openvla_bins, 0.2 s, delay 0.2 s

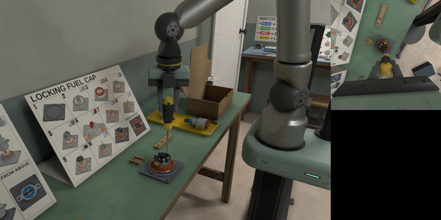R 8 -7 757, -1 91 42, 100 1 1, 31. Base. Camera 1327, 1 -91 -40

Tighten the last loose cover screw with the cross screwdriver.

128 132 130 128 126 127 0 128 128 128
